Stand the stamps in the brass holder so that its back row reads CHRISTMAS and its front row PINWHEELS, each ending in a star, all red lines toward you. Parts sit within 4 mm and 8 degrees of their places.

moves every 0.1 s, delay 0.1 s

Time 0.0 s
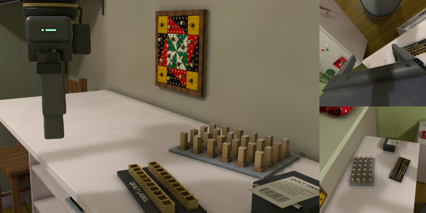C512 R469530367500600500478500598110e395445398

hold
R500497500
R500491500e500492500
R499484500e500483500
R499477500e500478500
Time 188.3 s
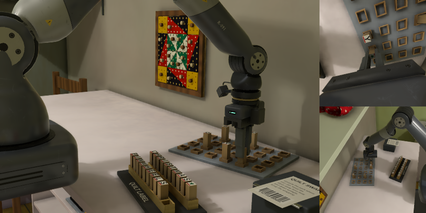C512 R553577473500600500567500574015e499456452

R500478499
R499472499
R497470497500497500500
R495474494500492501500
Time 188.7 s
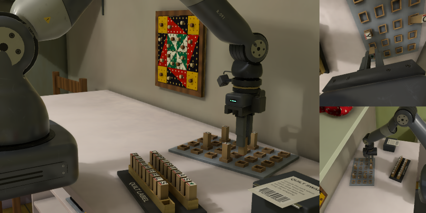C512 R552568473500600500566500575015e495450450

R491482489500485501500
R487492484500478500500
R483497478500471500500
R479498473500466500500
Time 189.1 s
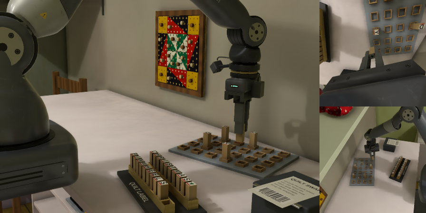C512 R548562468500600500545500590015e491444445

R477499470500465500500
R476499469500463500500
R477499470500463500500
R476499469499463500500
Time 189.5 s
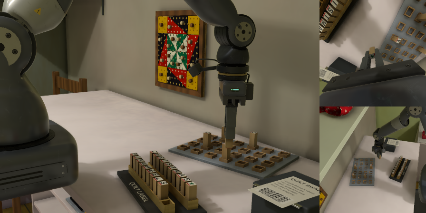C512 R537561454500600501486499599015e486438439

R476500469499463500500
R476500469500463500500
R477499470500464500500
R477499470500463500500
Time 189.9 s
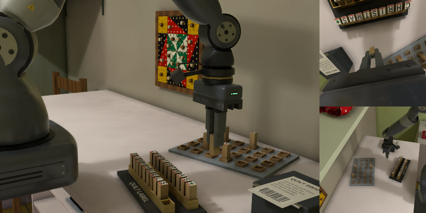C512 R527561441500600501437500578015e481433432

R476500469500462500500
R476501470499463500500
R476502470499463500500
R477503470500464500500
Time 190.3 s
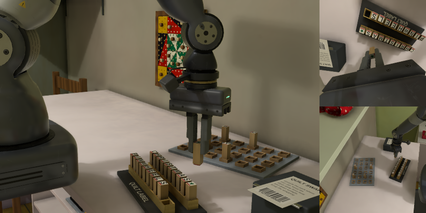C512 R518562429500600500408500539015e476430425

R477503470500463500500
R478504472499464500500
R481504477499468500500
R485503481500473501500
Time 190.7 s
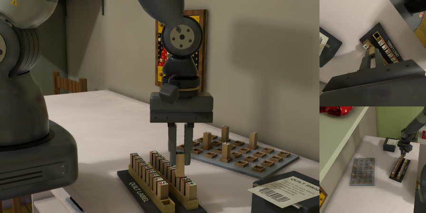C512 R509564417500600500401500487015e473428419

R491502487500482500500
R494501492500489500500
hold
R499500499
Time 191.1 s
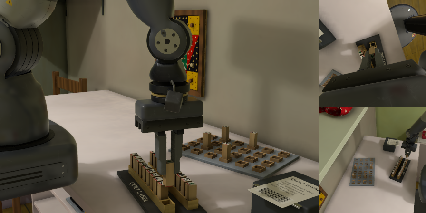C512 R505564412500600501407500463015e473428417

R500500500
R500500500500499500500
hold
hold
